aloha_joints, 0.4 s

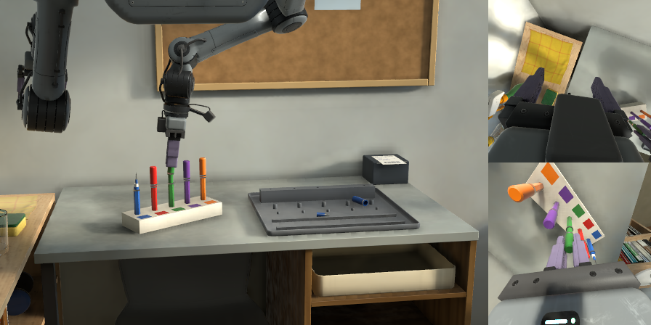R joints 67 10 -108 92 -61 -22 78, 348 28 162, 0 12 -99, -100 -1 0, 17. L joints -2 8 9 122 4 -96 -2, 466 368 326, 40 19 -90, 17 -98 -12, 94. Torso joints 697. Base. Camera -1459 81 579, 96 -13 -23, -14 -99 0
[-0.036, 0.140, 0.155, 2.131, 0.065, -1.678, -0.036, 1.00, 1.170, 0.169, -1.888, 1.601, -1.064, -0.386, 1.354, 0.18, 0.697, 0.000, 0.000, 0.000]

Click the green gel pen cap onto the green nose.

[-0.033, 0.140, 0.155, 2.133, 0.065, -1.684, -0.037, 1.00, 1.183, 0.061, -1.923, 1.506, -1.153, -0.362, 1.421, 0.00, 0.695, 0.000, 0.000, 0.000]
